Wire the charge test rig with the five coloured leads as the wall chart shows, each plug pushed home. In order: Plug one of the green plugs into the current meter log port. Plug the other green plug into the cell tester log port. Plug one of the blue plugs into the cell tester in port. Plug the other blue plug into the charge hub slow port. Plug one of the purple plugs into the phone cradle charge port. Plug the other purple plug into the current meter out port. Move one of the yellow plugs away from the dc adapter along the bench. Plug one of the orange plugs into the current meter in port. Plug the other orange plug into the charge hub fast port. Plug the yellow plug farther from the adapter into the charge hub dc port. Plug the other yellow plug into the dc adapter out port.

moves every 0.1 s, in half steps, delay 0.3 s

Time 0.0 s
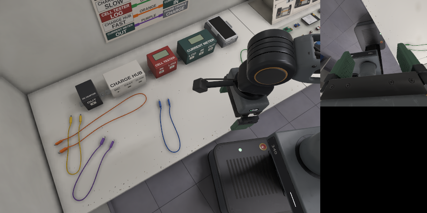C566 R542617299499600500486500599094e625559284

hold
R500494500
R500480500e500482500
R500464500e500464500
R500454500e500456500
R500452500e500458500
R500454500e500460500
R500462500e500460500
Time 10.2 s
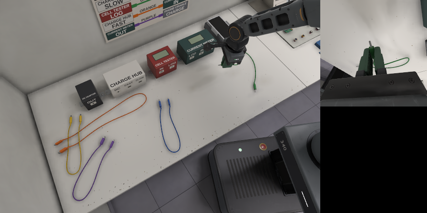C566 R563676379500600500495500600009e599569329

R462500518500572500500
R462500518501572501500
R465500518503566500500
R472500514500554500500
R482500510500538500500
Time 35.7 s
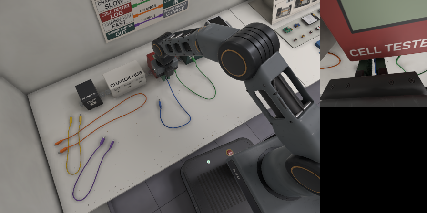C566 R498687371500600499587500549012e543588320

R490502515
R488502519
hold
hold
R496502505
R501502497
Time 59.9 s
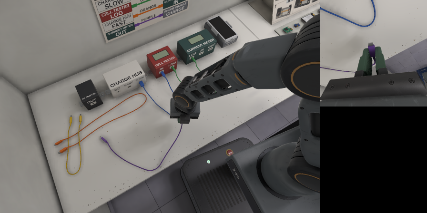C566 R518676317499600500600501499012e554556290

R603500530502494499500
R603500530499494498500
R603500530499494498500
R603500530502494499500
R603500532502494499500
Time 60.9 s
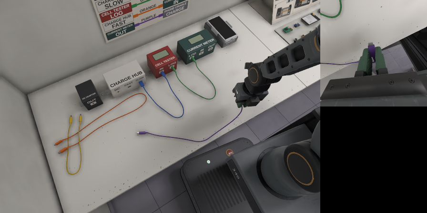C566 R575676334499600499599501511012e582550297

R598500549500494500500
R598500549499494498500
R598502552499494498500
R595502555502494499500
R591502565502492499500
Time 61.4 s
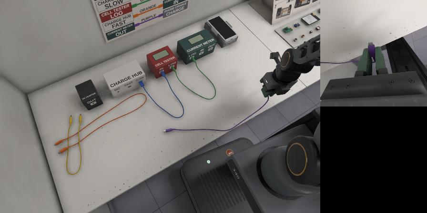C566 R603676346499600500598501518012e595552303

R579500572499490498500
R543500586499488498500
R499502593502486499500
R452502584502486499500
R421500567502488499500
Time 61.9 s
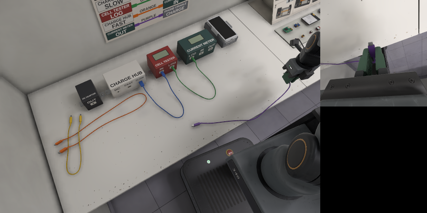C566 R626676362499600499597501525012e607560312

R407500555500490500500
R401500549500492500500
R402500546501492502500
R401500544501490502500
R401500544500490500500
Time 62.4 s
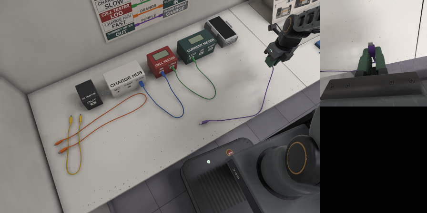C566 R606676383501600499593500537012e598568323

R402500546500492500500
R404500545501492502500
R409500542501490502500
R429500533
R453502523500496500500
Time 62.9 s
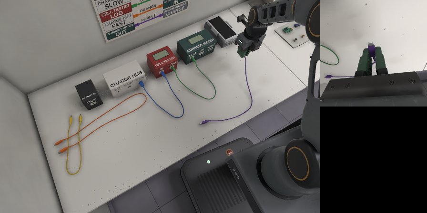C566 R581676394500600499590500544012e587573328

R477500511
hold
hold
hold
R503502501500500500490
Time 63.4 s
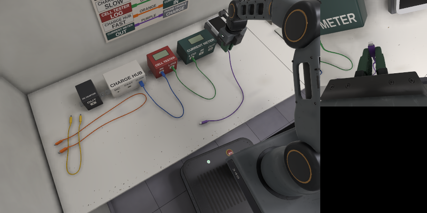C566 R567676401500600499587500549012e579579332

R513506511
R528512523
R541520534
R552526541
R554528545
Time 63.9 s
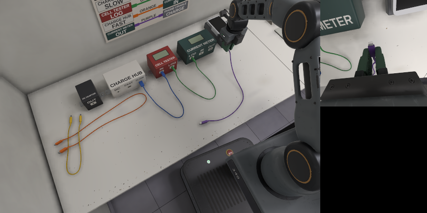C566 R569677403500600499587500549012e579580333

R550526542
R536528534
R521528525
R510520517
R502512515
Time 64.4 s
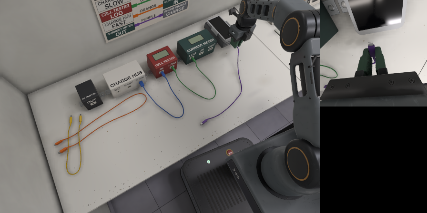C566 R582684414500600499587500549011e586592339

R496506514
R493502511
R492500514503500501500
R490500518
R488500519
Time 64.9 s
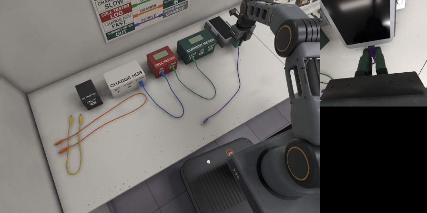C566 R584688418500600499587500549011e587602343

hold
hold
R493500509
R499500498
R501502497
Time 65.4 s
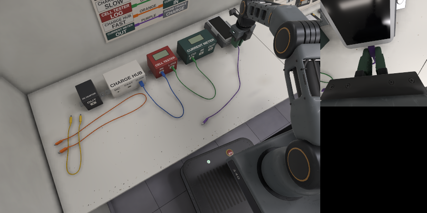C566 R584688418501600498587501549011e587603343

hold
R498502504
R494502510
R493500511
R492500514
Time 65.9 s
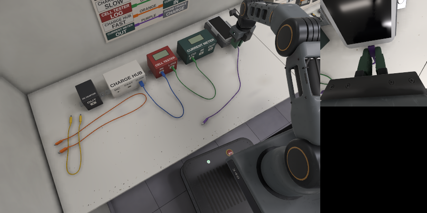C566 R584688418500600500587500549011e587600342

hold
R493500516
hold
hold
R497500506
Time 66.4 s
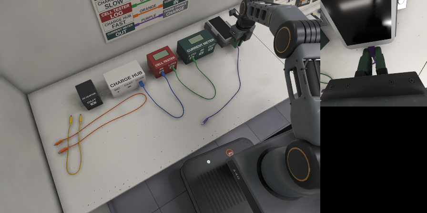C566 R584688418500600498587501549011e587602343

R502500496
R506500490
R509500483
hold
hold
hold
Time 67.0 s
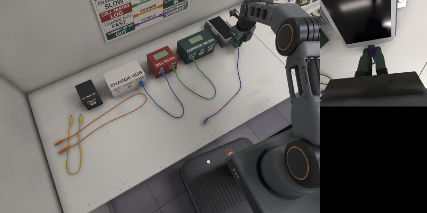C566 R585688416500600500587500549011e587598342

R510492482
R522486462
R531492442
R535504433
R527520447
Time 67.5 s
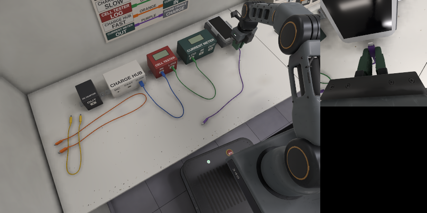C566 R586688414500600500587500549011e588596341

R517530469
R507536489
R502532496
R500518500
R498506501
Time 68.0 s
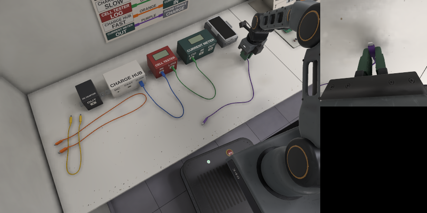C566 R593691401500600500588500548011e592586337

hold
hold
R500498500500500500509
R500500500
R500504500
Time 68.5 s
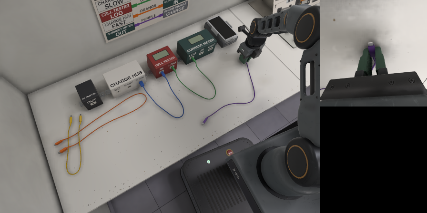C566 R593695400500600500587500548011e592589338

R500508500
R500510500
R500510500
hold
hold
R500508500499500498512
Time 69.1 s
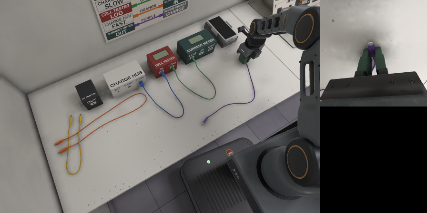C566 R594696400500600500587500548012e592589338

hold
hold
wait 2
R496510498498500501500
hold
hold
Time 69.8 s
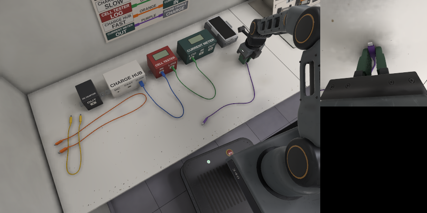C566 R594696401500600501588500548018e592589338

R495508496
hold
hold
R496492498
R496472498
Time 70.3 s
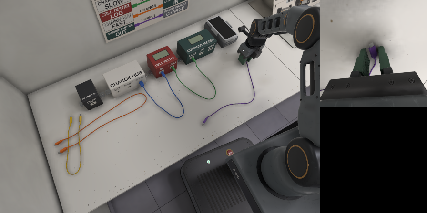C566 R594696401500600501588500548023e592589338

R500442500
R500426500
R497428499496500505500
R496440498491500512489
R495460496485500525500
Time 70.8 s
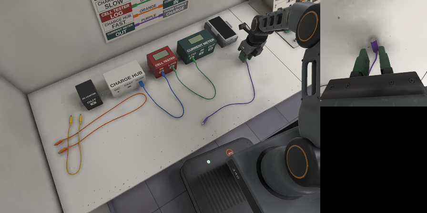C566 R593690400500600500587500549024e592585336

R490476494478500538500
R487488494478500541500
R490494494483502533500
R495500496491500519500
hold
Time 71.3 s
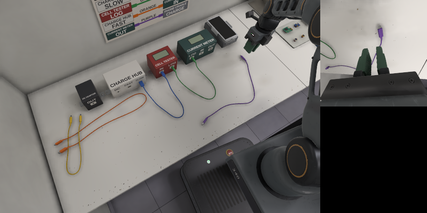C566 R592676399481598489585522548013e595581334

hold
hold
R504518502
R509540507500498500500
R513564511500496500500
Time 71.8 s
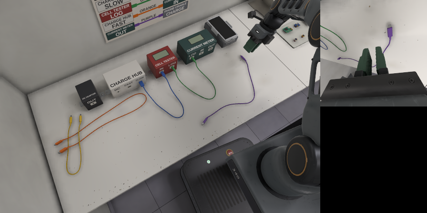C566 R591675398466592481580539545013e599586336

R514576512500496500500
R512566509500496500500
R509546507
R504530502
R502520499
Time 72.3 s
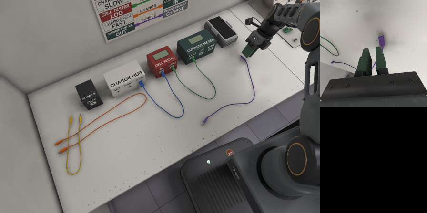C566 R593688401466592480579539547013e600596340

R499512498
hold
R499512498
R500512500498500501497
R500512500498500501496
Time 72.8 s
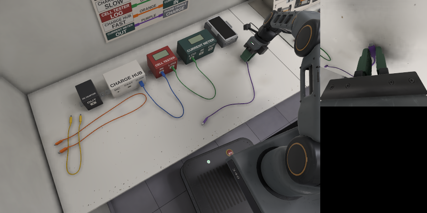C566 R594695402466592480579539548014e601602342

R500512500499500498509
hold
R500512500501500497500
R499512498506498487500
R499512498514498476500
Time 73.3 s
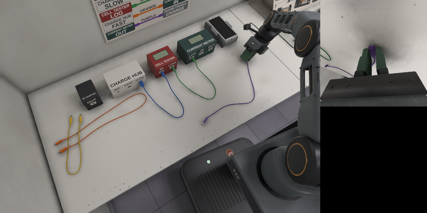C566 R594695402466592480579539548013e601602342

R499514498517500469500
R499514498517500469500
R499514498515500470497
R499514498514500473500
R499512498509498483509
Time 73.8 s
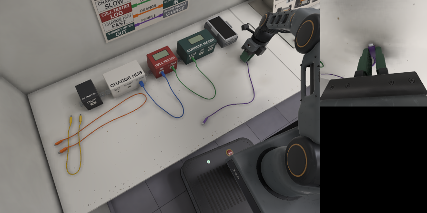C566 R594695402481598489583522551013e597596340

hold
hold
hold
hold
hold
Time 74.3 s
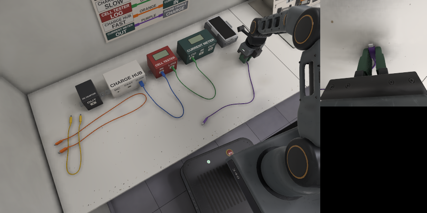C566 R594696402500600500585500552012e592590339

R499510498500502500504
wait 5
R499498498
R500478500
R501444509500502500500
R502416520500504500500
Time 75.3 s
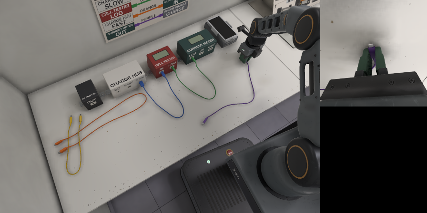C566 R594696402500600501585500552012e592590339

R503416537499506498500
R505434560
R505460567498502501500
R506484557
R504498535
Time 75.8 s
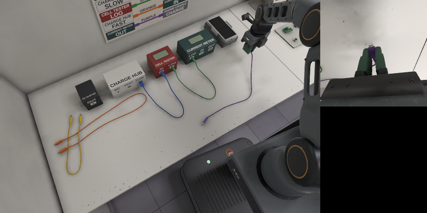C566 R595681406500600500587500549012e592584336

R502500515
R499500503
hold
hold
hold
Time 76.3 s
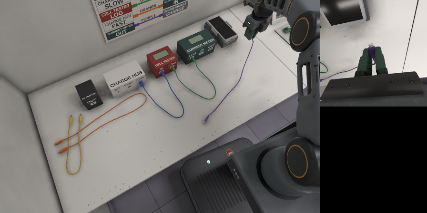C566 R596675418500600499587500549012e593594340

hold
R487512498500500500490
R473524497
R460534496
R456538496
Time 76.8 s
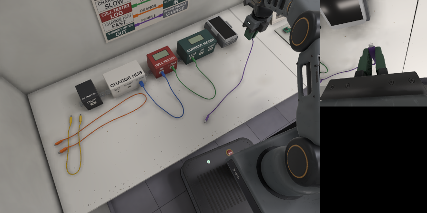C566 R595676418500600500587500549012e593594340

R465538495
R473530497
R483520503
R488512507
R492504510
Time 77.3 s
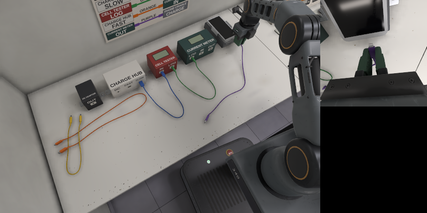C566 R585686417500600500587500549011e587598342

R493502509
R492502514
R492504514
hold
R493504511
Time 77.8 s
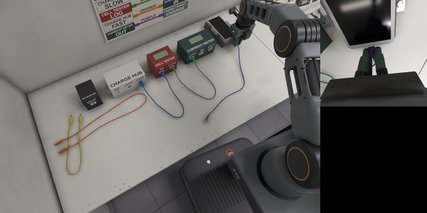C566 R583687419500600499587501549011e587601343

hold
hold
R493504511503500501500
R490504515
hold
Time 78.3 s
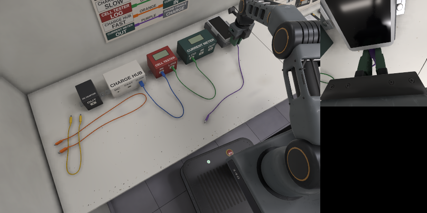C566 R583687420500600499587501549011e586603343

R491504517
hold
hold
R497502506
R502500499
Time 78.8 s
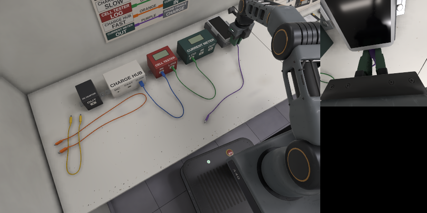C566 R583687420500600498587501549011e586605343

hold
R501500497500500500512
hold
hold
hold
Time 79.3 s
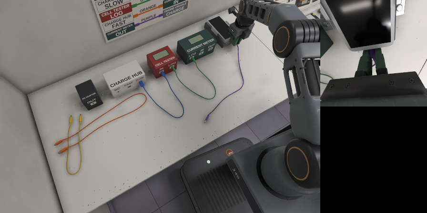C566 R582687420500600500587500549011e586602343

R502498496
R502498499
hold
hold
R500476500
R497454495500498500500
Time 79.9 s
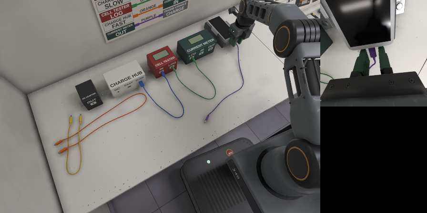C566 R583687419500600500587500549023e587602343

R481442472499484503497
R463446445496468505500
R453466423494458506500
R445490410492450507500
R439500404491446508500
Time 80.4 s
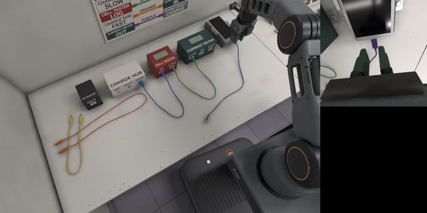C566 R581679417499600500585501553023e586594340

R439500404490446506500
R442500404490446506500
R443502403489446504500
R443502403489446504500
R442500404488446503500
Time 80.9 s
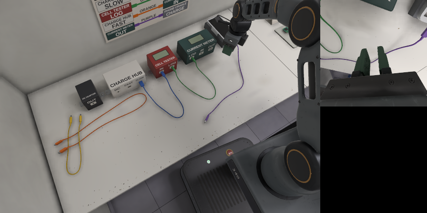C566 R566675393495600492551509585020e580575329

R443500406489446502500
R443502406488446500500
R444500405488448500500
R444500405487446498500
R444500405489446497500
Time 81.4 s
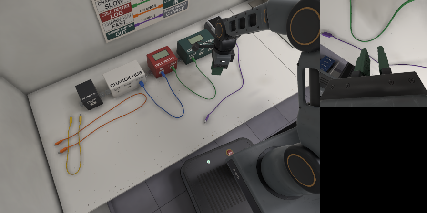C566 R550675366500598481502519598020e571567319

R445502407491446496500
R446500409491448496500
R446500409490448494500
R445500410491448493500
R448500415491450493500
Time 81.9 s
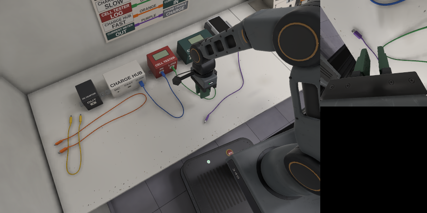C566 R535675340514596475455529584020e559563309

R459500434494460494500
R472500456496474498500
R488500479497488499500
hold
hold
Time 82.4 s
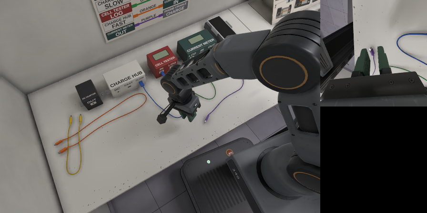C566 R521675316532593479424538553020e548563297

hold
hold
B496500500
B484500500
B468500500
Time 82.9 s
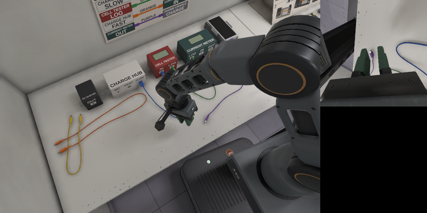C566 R519675314533592480421539548020e546563295

R503500501500500500500 B455500500
R503500501 B449500500
B451500500
B458500500
B471500500
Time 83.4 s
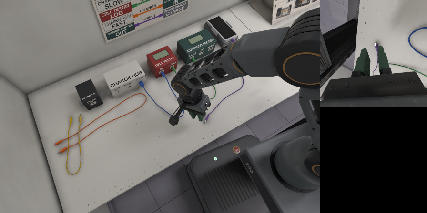C566 R533675320533592480421539548020e558563300

B487500500
hold
hold
R493500500507496512497 B499500500
R486500499514494524500
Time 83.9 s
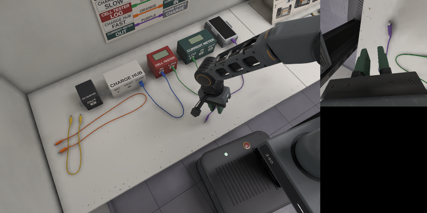C566 R549675326533592480421539548020e575563307

R484498496515494526500
R482498497514494524500
R488498500509496516500
hold
hold
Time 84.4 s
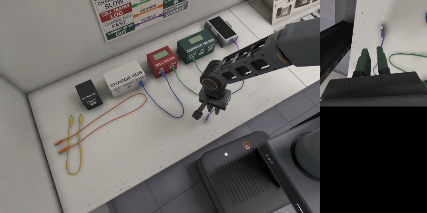C566 R545675325519598490415521548017e579560304

hold
hold
R497518502
R491540505
R484560509
R481568511
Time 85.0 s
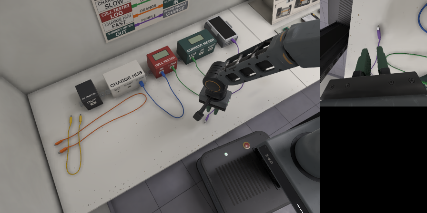C566 R545675325514599493413516547017e580558303

R484558509
R490540506
R495526503
R500516500
R509506495
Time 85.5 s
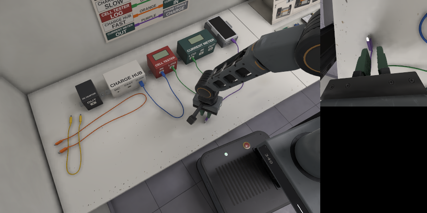C566 R541690328515599492413516547017e570568309

R519504489
R524508486
R522514487
R510516494
R505508497
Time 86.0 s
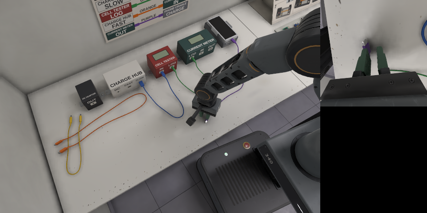C566 R541693327514599492413516547017e569570310

hold
R502504499
hold
hold
R505502497493498488500
R507500496488498479500
